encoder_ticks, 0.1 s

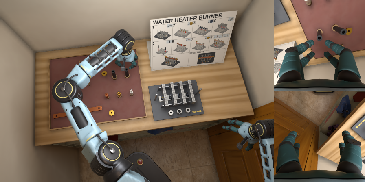R joints 77 18 -71 72 -106 100 141, 547 -77 135, 0 0 -100, 0 100 0, 112, tips 19 -66 131, 19 66 131, -19 66 131, -19 -66 131. L joints 56 86 -56 87 88 -89 -50, 420 534 128, 1 0 -100, -63 77 0, 26, tips 18 21 131, 19 -21 131, -19 -21 131, -19 21 131. Torso joints 713. Base. Camera 150 175 1077, 21 22 -95, 73 -68 0
2928,2248,1236,2863,839,3184,3648,112,19,-66,131,19,66,131,-19,66,131,-19,-66,131,2682,3029,1412,3042,3049,1031,1475,26,18,21,131,19,-21,131,-19,-21,131,-19,21,131,713,0,0,2048

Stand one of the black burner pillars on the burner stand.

2928,2248,1236,2863,839,3184,3648,112,19,-66,131,19,66,131,-19,66,131,-19,-66,131,2668,3031,1402,3043,3050,1055,1475,26,18,21,131,19,-21,132,-19,-21,132,-19,21,131,713,0,0,2048
